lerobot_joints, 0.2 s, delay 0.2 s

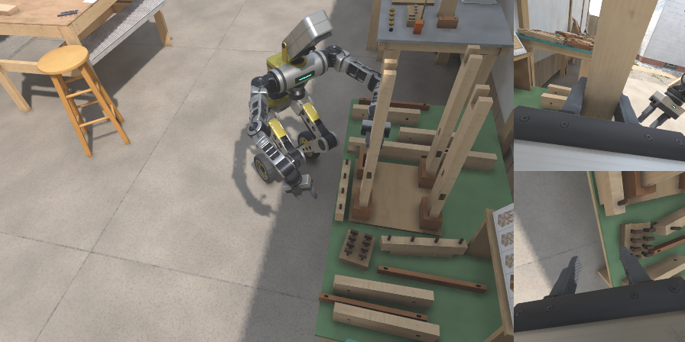R joints 83 36 -56 35 -97 91 -140, 624 -361 238, 21 35 -91, 65 65 40, 59. L joints 82 13 -71 66 53 -11 22, 682 -84 425, 69 -72 3, -72 -69 0, 38. Torso joints 94. Base. Camera 1371 -922 1459, -61 28 -74, 51 85 -10
{"right_j1.pos": 83.2, "right_j2.pos": 36.3, "right_j3.pos": -55.8, "right_j4.pos": 34.8, "right_j5.pos": -96.8, "right_j6.pos": 91.2, "right_j7.pos": -139.8, "right_grip.pos": 54, "left_j1.pos": 82.0, "left_j2.pos": 13.0, "left_j3.pos": -71.0, "left_j4.pos": 66.4, "left_j5.pos": 52.6, "left_j6.pos": -11.4, "left_j7.pos": 22.5, "left_grip.pos": 34, "t1.pos": 94.3, "forward.pos": 0.0, "left.pos": 0.0, "turn_left.pos": 0.0}

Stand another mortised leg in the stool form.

{"right_j1.pos": 83.1, "right_j2.pos": 36.4, "right_j3.pos": -55.8, "right_j4.pos": 35.1, "right_j5.pos": -96.8, "right_j6.pos": 91.2, "right_j7.pos": -139.6, "right_grip.pos": 54, "left_j1.pos": 80.2, "left_j2.pos": 12.9, "left_j3.pos": -69.8, "left_j4.pos": 66.6, "left_j5.pos": 50.8, "left_j6.pos": -10.7, "left_j7.pos": 22.3, "left_grip.pos": 0, "t1.pos": 94.5, "forward.pos": -0.1, "left.pos": 0.0, "turn_left.pos": 0.0}
